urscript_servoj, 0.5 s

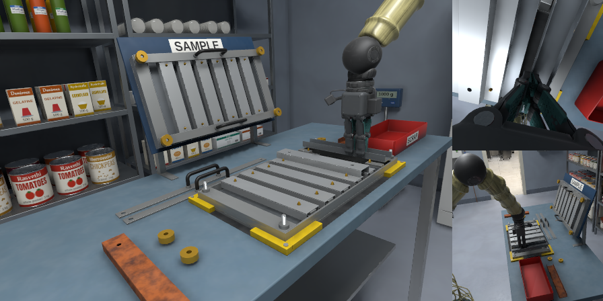R joints 142 34 17 120 -60 -43 65, 636 -285 61, 1 0 -100, -36 -93 -1, 1. Torso joints 607. Base. Camera 577 499 295, 48 -83 -29, -87 -48 -8
servoj([2.4788, 0.5921, 0.2903, 2.0858, -1.0544, -0.7525, 1.1400])
rq_move(253)
set_torso([0.607])
set_base([0.000, 0.000, 0.0000])

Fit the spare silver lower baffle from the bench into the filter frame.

servoj([2.4716, 0.5883, 0.2868, 2.0832, -1.0602, -0.7440, 1.1411])
rq_move(255)
set_base([0.000, 0.000, -0.0003])
